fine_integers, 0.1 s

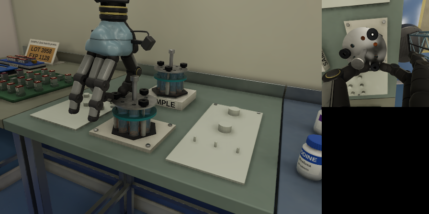R 400 -245 92, 0 0 -100, -93 36 0, 23, tips 0 -25 157, 30 97 176, 0 21 161, -30 97 175. Camera -119 -462 295, 91 18 -37, 21 -98 4
40045,-24526,9204,17780,-25885,-51,2268,0,-2542,15733,3034,9703,17578,0,2055,16055,-3034,9681,17526

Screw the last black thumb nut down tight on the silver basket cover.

40077,-24533,9270,23509,-20809,-46,2852,0,-2872,15730,3034,9663,17597,0,2318,15950,-3034,9734,17594
